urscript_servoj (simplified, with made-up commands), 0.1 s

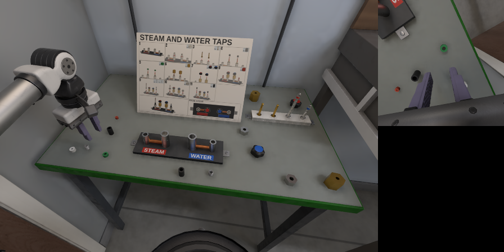R joints -98 99 82 101 79 96 103, 588 364 91, 1 0 -100, -96 29 -1, 31. Torso joints 573. Base. Head 8 46. Camera 250 12 516, 69 10 -72, 15 -99 0
servoj([-1.7031, 1.7356, 1.4237, 1.7555, 1.3823, 1.6768, 1.7924])
rq_move(183)
set_torso([0.573])
set_base([0.000, 0.000, 0.0000])
set_head([0.1481, 0.8008])

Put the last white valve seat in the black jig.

servoj([-1.7190, 1.7146, 1.4495, 1.6365, 1.4179, 1.6747, 1.9382])
set_base([0.000, 0.000, 0.0002])
